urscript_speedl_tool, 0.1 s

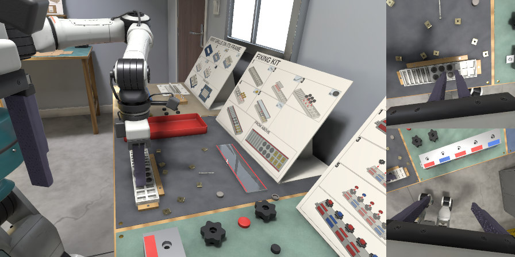R -197 199 189, 0 100 0, -16 0 -99, 128. L -122 387 511, 0 100 0, 28 0 -96, 25. Base. Camera 412, 1 44 90, 100 -3 0

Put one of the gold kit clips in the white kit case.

speedl(in_tool([0.000, 0.000, 0.000, 0.00, 0.00, 0.00]), a=5) # right
rq_move(0) # right
speedl(in_tool([0.011, -0.017, -0.064, 0.01, -0.01, -0.09]), a=5) # left
rq_move(193) # left
set_base([0.000, 0.000, 0.00])
